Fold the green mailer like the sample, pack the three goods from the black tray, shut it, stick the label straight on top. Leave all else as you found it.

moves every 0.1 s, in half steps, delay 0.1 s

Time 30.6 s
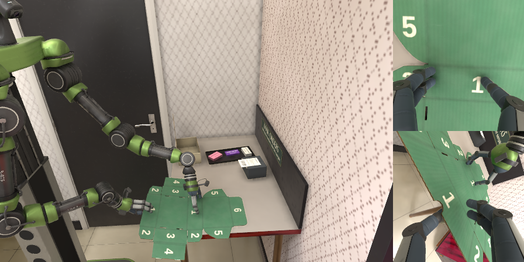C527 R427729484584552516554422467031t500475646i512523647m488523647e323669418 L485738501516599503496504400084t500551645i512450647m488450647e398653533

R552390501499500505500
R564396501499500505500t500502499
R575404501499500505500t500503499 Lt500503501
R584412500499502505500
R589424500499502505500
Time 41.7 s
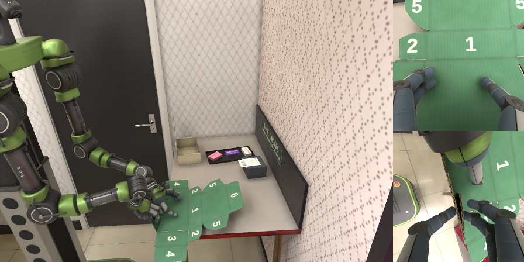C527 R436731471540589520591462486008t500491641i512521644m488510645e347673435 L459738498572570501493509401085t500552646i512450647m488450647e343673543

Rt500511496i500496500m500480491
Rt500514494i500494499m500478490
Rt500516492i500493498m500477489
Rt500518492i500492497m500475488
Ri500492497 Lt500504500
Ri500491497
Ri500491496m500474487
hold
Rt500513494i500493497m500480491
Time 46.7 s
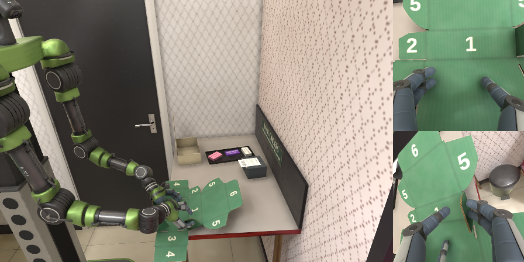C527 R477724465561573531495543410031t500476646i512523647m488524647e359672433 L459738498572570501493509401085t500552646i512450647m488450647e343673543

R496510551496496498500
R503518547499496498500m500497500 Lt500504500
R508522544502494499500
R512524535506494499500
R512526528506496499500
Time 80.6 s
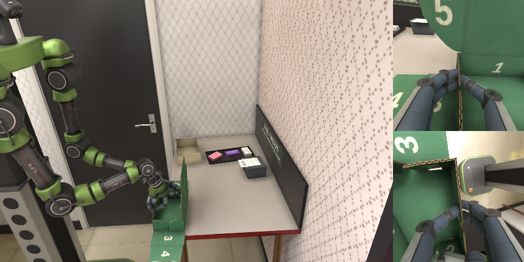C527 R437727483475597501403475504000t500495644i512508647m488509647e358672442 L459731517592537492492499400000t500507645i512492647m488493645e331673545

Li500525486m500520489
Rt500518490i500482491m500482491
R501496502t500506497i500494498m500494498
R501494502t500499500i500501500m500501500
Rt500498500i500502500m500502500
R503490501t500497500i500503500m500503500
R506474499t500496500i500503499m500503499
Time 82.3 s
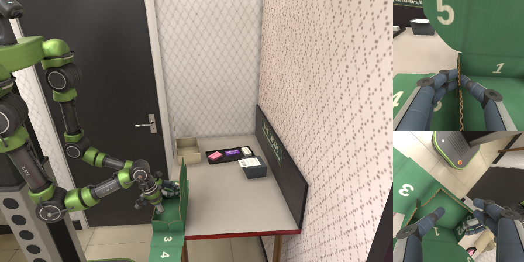C527 R437711470482588544432456559052t500466646i512534647m488534646e354673437 L458731517592537492492500400000t500507645i512493647m488493645e331673545

R489498462519572516500
R488504465518572515500
R486510466517572516500
R486516466517572516500
R487520468514572515500
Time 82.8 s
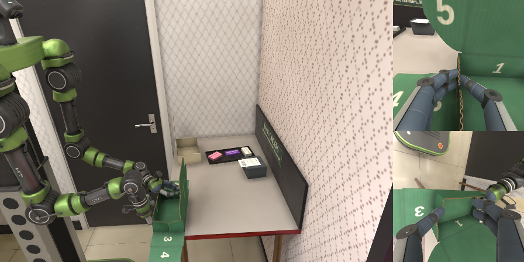C527 R435711462502579561478441577052t500466646i512534647m488534646e346673434 L458731517592537492492500400000t500507645i512493647m488493645e331673545

R487526468513572513500
R487530468513574513500
R487534468512574512500
R487536468512574509500
R488540465513574506500
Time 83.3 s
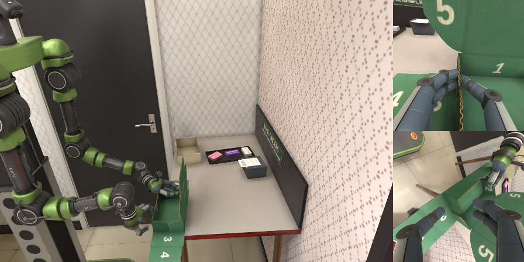C527 R433718455530574560527433569052t500466646i512534647m488534646e337673434 L458731517592537492492500400000t500507645i512493647m488493645e331673545

R490544464515576505500
R492546460515576502500
R493548458516574500500
R494550452520574495500
R495552449524572493500
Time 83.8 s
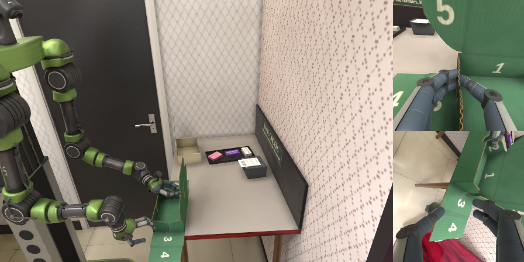C527 R432728446559569542560428534052t500466646i512534647m488534646e326671435 L458731517593537492492500400000t500507645i512493647m488493645e331673545

R497550445529570490500
R498548443532566487500
R500546442535560484500
R506538445533552485500
R528526462523534488500
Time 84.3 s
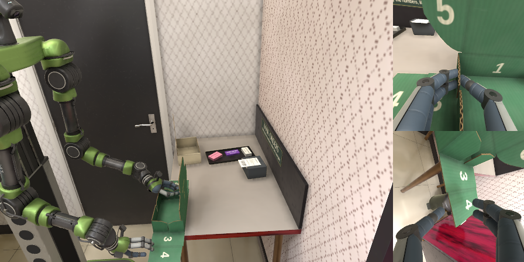C527 R433739433581555521558420484052t500466646i512534647m488534646e319670440 L458731517593537492492500400000t500507645i512493647m488493645e331673545

R551508481513516494500
R550486490509506499500
R534466491511506503500
R512452488514510503500
R501442490518512503500
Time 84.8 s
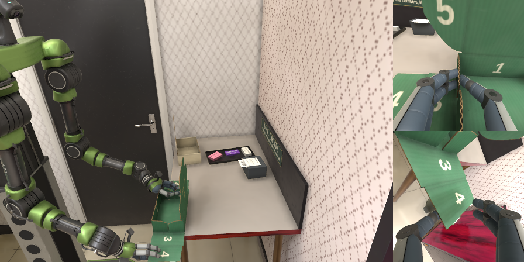C527 R441737428585550516553422467052t500465646i512534647m488534646e325671440 L459731517592537492492500400000t500507645i512493647m488493645e331673545

R496434498521514504500
R495430508523516503500
R497426518524518504500t500500499
R498426527524518504500
R500430538523518507500
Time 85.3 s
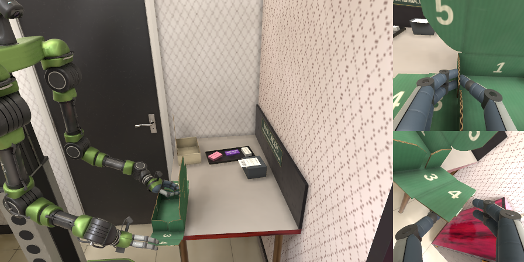C527 R441722429585551514550430449053t500464646i512534647m488534646e322671442 L458731517592537492492500400000t500507645i512493647m488493645e331673545

R499438548525516510500
R502446557525516510500
R506454564527516509500
R509464569528518511500
R511472573531518512500
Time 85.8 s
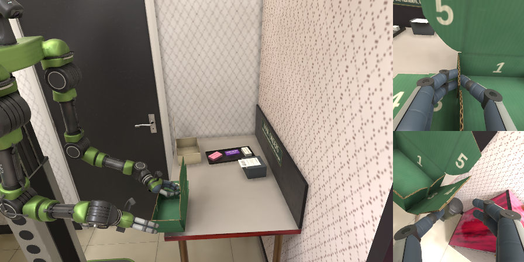C527 R442710441583555512546445430053t500465645i512534647m488534646e319670439 L459731517592537492492499400000t500507645i512493647m488493645e331673545

R515486571538520512500t500501501
R516498565543522513500
R516512558546524514500
R517518548547524516500
R518524538547524516500t500499500
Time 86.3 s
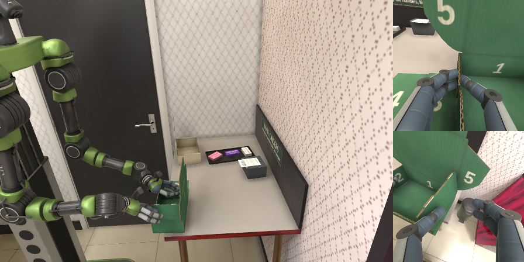C527 R445709455579559515537474411051t500466646i512534647m488534646e321671435 L459731517592537492492500400000t500507645i512493647m488493645e331673545

R520528532545524517500
R522532529544526515500t500497500
R526534527543526516500
R532538525543526516500t500496500
R538540524538526517500t500496500
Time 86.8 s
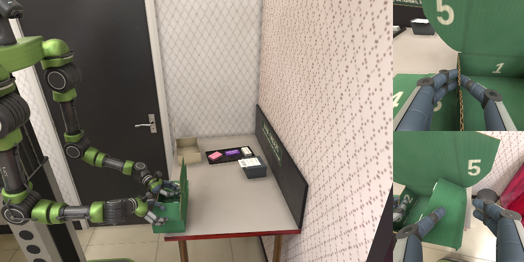C527 R450716462575563522519511402051t500467645i512534647m488534646e326672434 L459731517593537493492500400000t500507645i512493647m488493645e331673545

R540542520530524515500
R540540516520520514500t500497500
R540538511506516510500
R539534507495512508500t500499501 Lt500476486i500526485m500519490
R538532500482508504500
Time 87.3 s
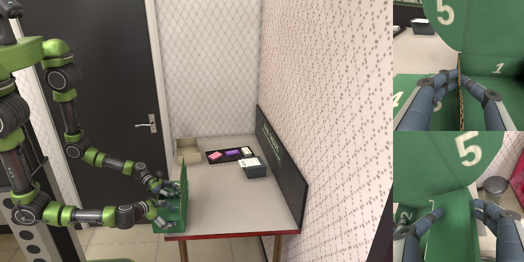C527 R459725466571567521501529404055t500462645i512534647m488534646e335673434 L459731517592537493492500400000t500507645i512493647m488493645e331673545

R533530496476506503500t500502501
R520522495479502501500t500503500
R510510497t500504500
Rt500504499
Rt500505499
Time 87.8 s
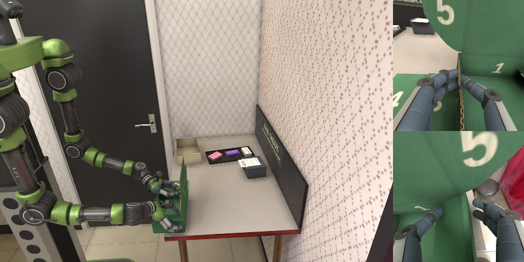C527 R465730465571570511498517402055t500462646i512534647m488534646e341673434 L458731517592538493492500400000t500507645i512493647m488493646e331673545

hold
Rt500501500i500496500m500496500
R496502498491502501500t500499500i500495500m500495500
R492504498481500500500
R492506498472500500500i500495500m500495500
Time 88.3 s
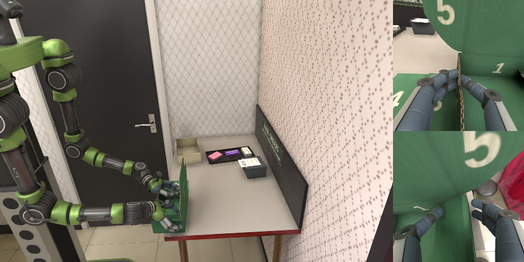C527 R464730465571570509498514401052t500462645i512531647m488531646e341673434 L458731517592538493492500400000t500507645i512493647m488493646e331673545

R494506501472500500500i500495500m500495500
R497506499472500500500i500495500
R498506501472500500500i500495500m500495500
R500506500471500502500i500495500m500496500
R498508501471500502500i500495500m500496500
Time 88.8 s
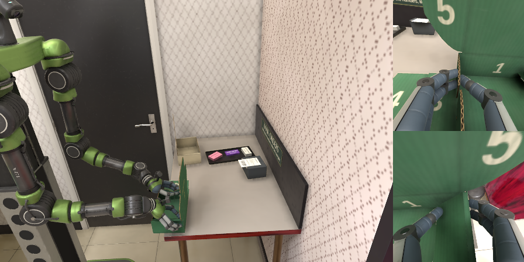C527 R464731465571571494498493400046t500462645i512524647m488525646e341673434 L458731517592538492492500400000t500507645i512493647m488493646e331673545

R497508499472500500500i500501500m500496500
R499508498472500500500i500501500m500496500
R499506498474500499500m500496500
R500506496477500500500m500496500
R498510492482500501500m500496500
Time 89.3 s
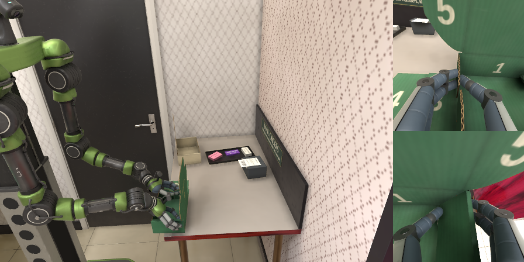C527 R464733464570568479498472404043t500462645i512524647m488519646e343673434 L458731517592538492492500400000t500507645i512493647m488493646e331673545

R498514489488500500500m500496500
R498512492m500496500
Rm500496500
Rm500496500
Rm500496500
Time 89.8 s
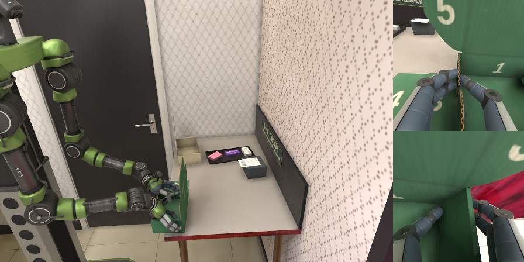C527 R464735463570566475498466406040t500462645i512524647m488514646e344673434 L458731517592537492492500400000t500507645i512493647m488493646e331673545

R498500497512500497500m500495500
R498498497525498492500m500495500
R497498495535498488500t500511499i500492498m500493497
R497496495536498485500t500523495i500483495m500486493
R497496495536498485500t500526492i500481493m500482490
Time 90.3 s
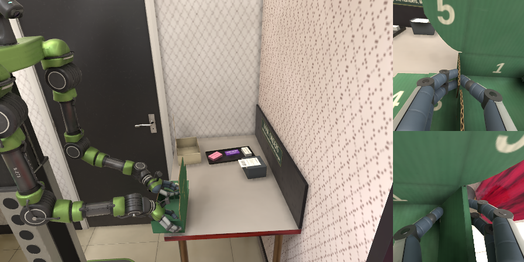C527 R463735462573566485498481402034t500465645i512521646m488511647e341673433 L458731517592537492492500400000t500507645i512493647m488493646e331673545

R498494497534498486500t500515496i500489496m500484492
R499494498524498490500t500507498i500492497m500480490
Rt500505499i500493497m500480489
Rt500506498i500493497m500479488
Rt500513496i500488496m500473487
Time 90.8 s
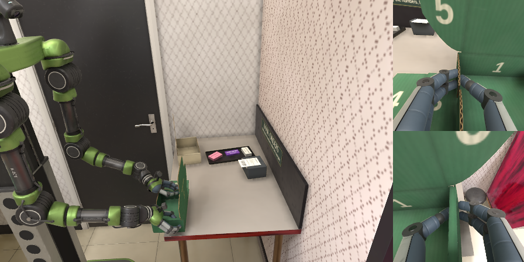C527 R464734461578562498498499400006t500483641i512507641m488505644e338673433 L458731517593537492491500400000t500507645i512493647m488493646e331673545

Rt500513496
Rt500511497i500490498m500479492
R495500503487500501500t500507499i500494499m500483493
R493502500475502501500t500504499i500497499m500485493
R495506499477502500500t500502499i500498499m500487493
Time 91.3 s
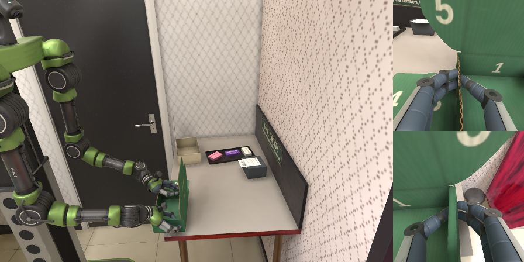C527 R464734461578562495498495400005t500482643i512505643m488503646e338673433 L458731517593537492492500400000t500507645i512493647m488493646e331673545

R496512500t500501500i500499499m500486493
R496518500t500503500i500497499m500483492
R496522500i500497500m500484493
R496528500i500498500m500487494
R497532502t500506498m500491496
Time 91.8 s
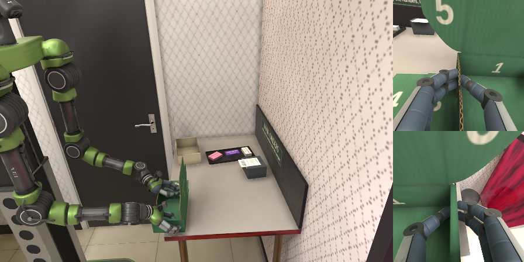C527 R463735460578562490497488401006t500480644i512504643m488500646e339673433 L458731517592537492492500400000t500507645i512493647m488493646e331673545

R497532502t500506498m500492497
hold
hold
hold
hold
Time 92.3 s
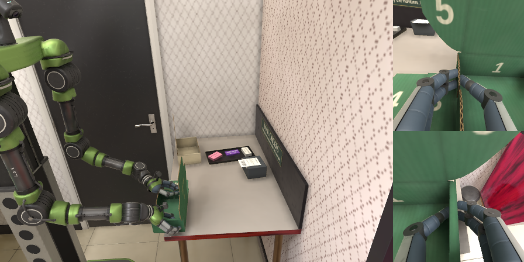C527 R463736460575565490497488401006t500480644i512504644m488501647e340673433 L458731517593537492492500400000t500507645i512493647m488493646e331673545

R499518503t500504499i500499500m500494497 L503500498t500482491i500520490m500515493
R499512503t500501500m500498499 Lt500494497i500507497m500505498
R499506503t500499500i500501500m500501500 L503498498t500501500i500499500m500499500
R499496503t500498500i500502500m500502500 L501492497t500502500i500498500m500498500
R499466503t500497500i500504500m500503500 L496474498t500503500i500497500m500497500
R497432502t500496500i500505500m500504500 L490454499t500503499i500496499m500496499
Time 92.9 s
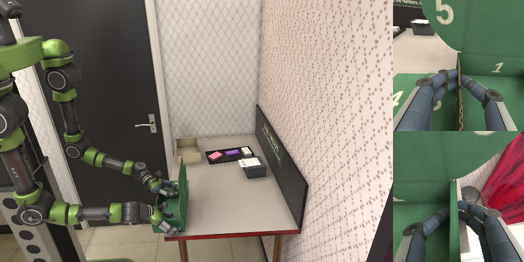C527 R463736460576565490497488401009t500478644i512505644m488503647e339673433 L458731517593537492492500400001t500509646i512491647m488491646e331673545

R494404501t500492501i500513502m500515500 L487438501t500512500i500488499m500488500
R489400509497498499500t500492501i500514502m500520499 L480434505503502498500t500519500i500481499m500480500
R479422546492490514500t500493501m500519498 L471440529520516497500t500522500i500479500m500479501
R471456583486484532500t500495501i500507501m500514498 L461452554541530498500t500515500
R471510599484480540500t500500501m500503499 L447476570556538503500
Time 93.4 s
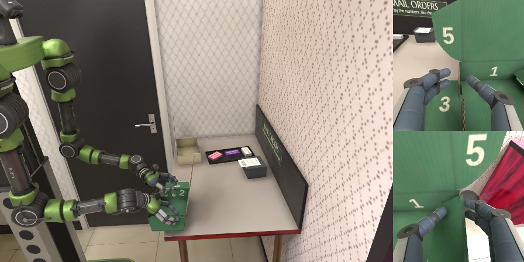C527 R461719463576564491500486401036t500468645i512520646m488522647e335673432 L455719518593536491489504401036t500527645i512474646m488474646e323672545

R479556592487482541500t500503500m500498500 L438496571562538507500t500503500i500497500
R481582565494484532500t500506500m500495501 L429520564565536510500
R478596537498488524500t500507499m500495501 L428538558566536512500
R481592511t500507500m500494503 L433556555566536509500
R483606499506496513500m500487503 L445572557565538507500
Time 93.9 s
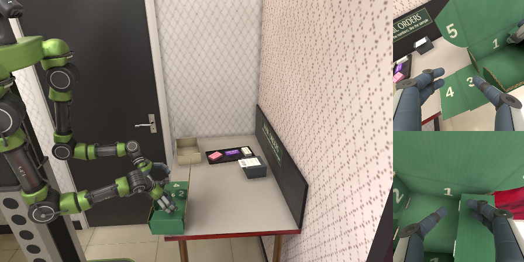C527 R458723481562578492516478404040t500471646i512523646m488533644e347673435 L441718533587546483461545420051t500535645i512466646m488467647e317670540

R507504496501500502500t500497500i500505500m500487505 L521490485486492499500
Rm500482505
Rm500481504
Rm500484501
Rm500488500
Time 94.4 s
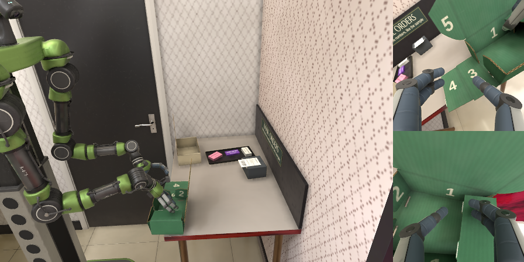C527 R459723482562578489517473405040t500471645i512527647m488529648e348673436 L440720534586548484459548423051t500535645i512466646m488467647e316670539

R496506498t500505500i500495500m500489498 L501496497496496500500t500494500i500506500m500506500
R496488498m500492498 L518490487482482509500t500497500i500501500m500501500
R493472497500494500500t500505500i500495500m500494498 L538484470467468515500t500491498i500507499m500507499
R486472497485476490500t500505500i500495500 L552484450459460518500t500496500i500504500m500504500
R475482494471456483500t500503500i500498500m500497499 L558488437458458519500t500496500i500504500m500505500
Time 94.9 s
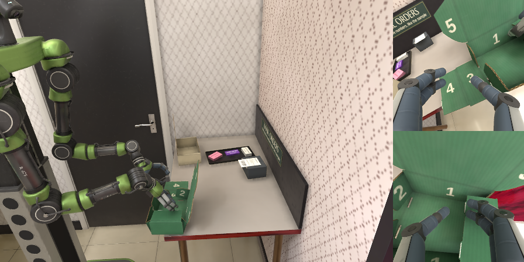C527 R458720482562578491518475405030t500475645i512523647m488520647e348673436 L443718531586550487465538415044t500531645i512469646m488470646e317670541

R466490495462444476500t500506498i500496499m500495498 L557494428459460518500t500497501i500504500m500504500
R464492494459440476500t500501500i500499500m500501500 L554494427460462515500i500504500m500504500
R465494496459438476500m500502500 L546494437465468512500t500493498i500505499m500505499
R467492496460436477500 L533496454473476509500t500499500i500500501m500500501
R469492495462436476500 L519498474t500495499i500503500m500503500
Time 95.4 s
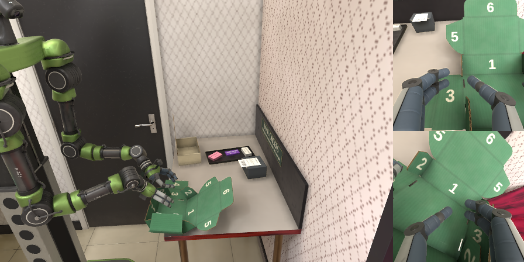C527 R452717481575566500546447429023t500479645i512520646m488519646e340673432 L456716517581559496491507401031t500524645i512476646m488476646e327672546

R472490496462436476500 Lt500502501i500499500m500500501
R472490496463436478500 Li500501500
R473490498463436478500
R475490497463434478500 L497498502500500500500
R476490496461434479500
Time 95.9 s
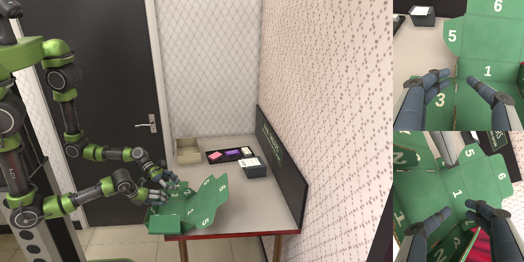C527 R446714481581555522559423475025t500479645i512520646m488520646e333672429 L459716514580560497496500400030t500524645i512477646m488477647e330673546

R479488496463434481500
R477488497463434481500
R478490499464434482500
R480490498464434482500 L497500499
R483492499464434482500
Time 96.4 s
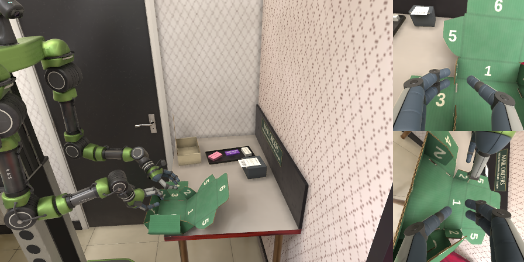C527 R441712481571553547545415527025t500479645i512520646m488520646e329672428 L459716514580560497496500400030t500524645i512477646m488477647e330673546

R484492500464432482500
R486492499464432482500
R486494499463434485500
R487496501463434485500
R488496503461434486500
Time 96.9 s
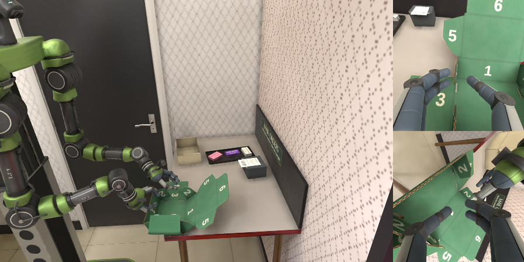C527 R438711481549560563510425565025t500479645i512520646m488520646e331672430 L459716514580560497496500400030t500524645i512477646m488477647e330673546

R489498502461432486500
R489500502461434486500
R489504502461434486500
R490504503460434484500
R490508503460434484500
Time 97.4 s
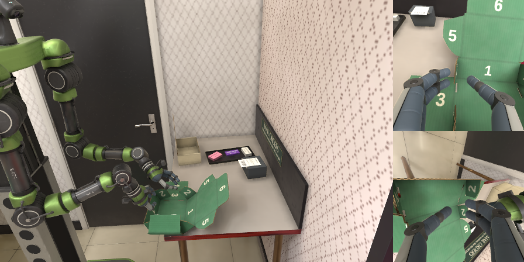C527 R435711481524575561465448578025t500479645i512520646m488520646e336673431 L459716514580560497496500400030t500524645i512477646m488477647e330673546

R491510505460436484500
R491512505458436485500
R490514506457436484500
R490518506456436482500
R492520507458438481500
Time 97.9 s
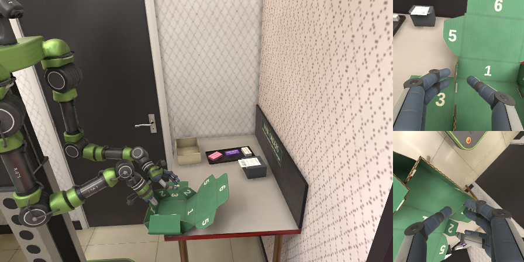C527 R433714482506591542424477561025t500479645i512520646m488520646e340673432 L458716514580560497496500400030t500524645i512477646m488477647e330673546

R492524507458438481500
R492526507457438479500
R491532505458440477500
R491530505462446476500
R492520502475466485500
